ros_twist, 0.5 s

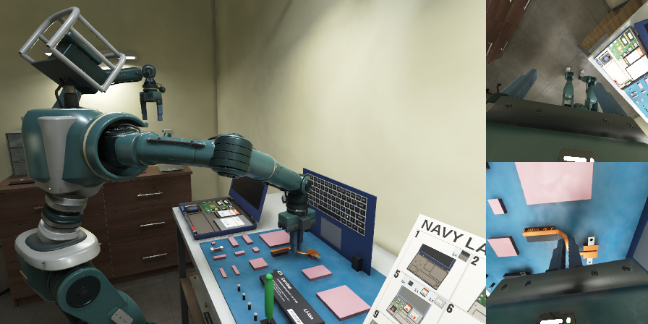R 409 -555 34, 0 -1 -100, 92 -38 0, 8. L 472 250 406, 0 0 -100, 0 -100 0, 110. Base. Camera -335 -930 490, 77 60 -21, 62 -79 -1

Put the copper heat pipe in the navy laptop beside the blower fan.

right_twist: {linear: {x: -0.001, y: 0.004, z: 0.028}, angular: {x: 0.00, y: 0.00, z: 0.00}}
right_gripper: {position: 0.000}
left_twist: {linear: {x: 0.000, y: 0.000, z: 0.000}, angular: {x: 0.00, y: 0.00, z: 0.00}}
left_gripper: {position: 0.110}
cmd_vel: {linear: {x: 0.000, y: 0.000}, angular: {z: 0.000}}
